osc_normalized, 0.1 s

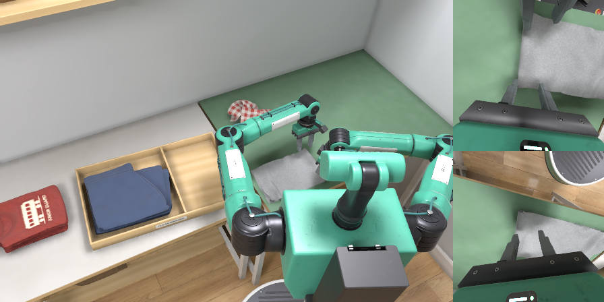R 509 -94 847, 16 7 -98, -75 66 -7, 42. L 626 -43 844, -17 -7 -98, -41 91 0, 44. Base. Camera -506 367 2166, 64 -4 -76, -4 -100 3

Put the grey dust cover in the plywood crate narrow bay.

[0.021, -0.032, -0.009, 0.016, 0.006, -0.105, 0.18, 0.011, -0.037, -0.008, 0.000, 0.000, 0.000, 0.16, 0.000, 0.000, 0.000]
